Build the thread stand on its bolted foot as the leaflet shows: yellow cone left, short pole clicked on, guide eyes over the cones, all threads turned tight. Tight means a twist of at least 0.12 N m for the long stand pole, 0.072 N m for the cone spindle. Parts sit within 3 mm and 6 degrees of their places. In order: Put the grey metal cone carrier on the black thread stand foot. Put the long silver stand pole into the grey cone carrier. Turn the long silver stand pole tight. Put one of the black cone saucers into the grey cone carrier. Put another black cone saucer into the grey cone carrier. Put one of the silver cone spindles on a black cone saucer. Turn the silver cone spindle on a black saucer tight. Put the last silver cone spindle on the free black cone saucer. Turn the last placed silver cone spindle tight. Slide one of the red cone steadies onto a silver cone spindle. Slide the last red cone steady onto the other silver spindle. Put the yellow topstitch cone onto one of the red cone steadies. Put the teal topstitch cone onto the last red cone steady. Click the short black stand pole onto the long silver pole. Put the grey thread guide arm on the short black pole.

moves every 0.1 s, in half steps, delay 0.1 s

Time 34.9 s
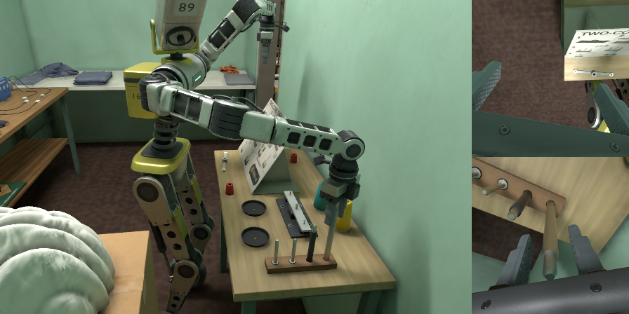C526 R569633426500600500573500569043e499563426 L535566638500600500485500401110e510510570

R500500500500500500460
R500500500500500500462
hold
R500498500
R500486500
R500472500
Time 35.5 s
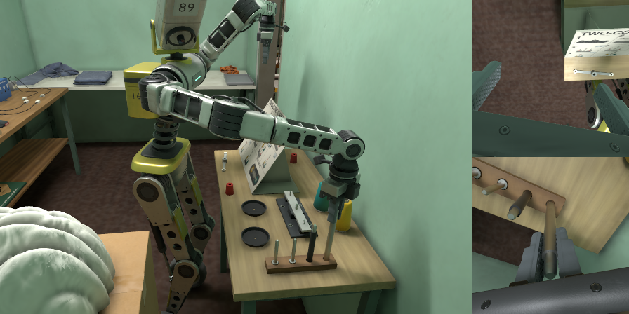C526 R569632426500600500573500569016e499563426 L535566638500600500485500401110e510510570

R499464506500496500500
R498462514500490500500
R496464535500482500500e496472498
R493470556502472501500
R492474569502466501500
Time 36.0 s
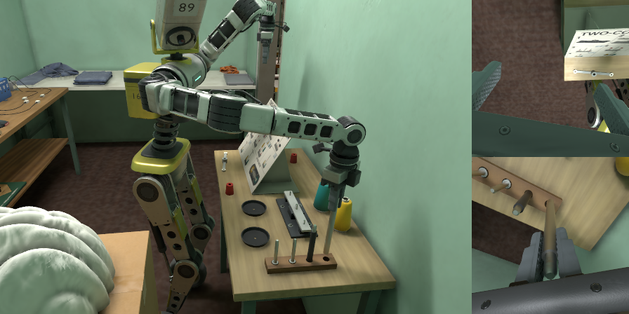C526 R569624430500600500567500574016e498558426 L536566637500600500485500401110e510510570

R490478574500464500500
R489478576500462500500
R486480577500462500500
R485480576500462500500
R483482575502462501500
